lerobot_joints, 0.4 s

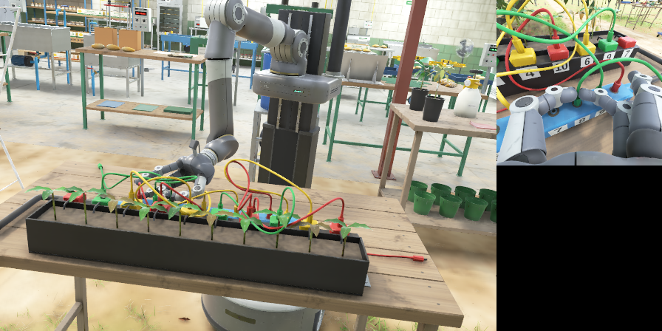R joints 14 70 7 111 20 -84 107, 727 -71 69, 94 -8 -34, -9 -100 0, 1, tips 0 -16 158, 30 95 177, 0 8 161, -30 106 172. Torso joints 875. Base. Camera 1640 534 572, -87 -36 -34, -41 91 9
{"j1.pos": 14.3, "j2.pos": 70.3, "j3.pos": 7.3, "j4.pos": 111.1, "j5.pos": 20.0, "j6.pos": -83.9, "j7.pos": 107.0, "grip.pos": 1, "thumb_x.pos": 0.0, "thumb_y.pos": -15.8, "thumb_z.pos": 158.2, "index_x.pos": 30.3, "index_y.pos": 94.6, "index_z.pos": 176.6, "middle_x.pos": 0.0, "middle_y.pos": 8.5, "middle_z.pos": 160.9, "ring_x.pos": -30.3, "ring_y.pos": 106.1, "ring_z.pos": 171.5, "t1.pos": 875.2, "forward.pos": 0.0, "left.pos": 0.0, "turn_left.pos": 0.0}

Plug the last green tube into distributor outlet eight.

{"j1.pos": 14.2, "j2.pos": 70.3, "j3.pos": 7.3, "j4.pos": 111.1, "j5.pos": 20.0, "j6.pos": -83.8, "j7.pos": 107.0, "grip.pos": 11, "thumb_x.pos": 0.0, "thumb_y.pos": -23.5, "thumb_z.pos": 157.7, "index_x.pos": 30.3, "index_y.pos": 116.3, "index_z.pos": 163.9, "middle_x.pos": 0.0, "middle_y.pos": 20.5, "middle_z.pos": 159.3, "ring_x.pos": -30.3, "ring_y.pos": 122.3, "ring_z.pos": 158.4, "t1.pos": 875.7, "forward.pos": 0.0, "left.pos": 0.0, "turn_left.pos": 0.0}
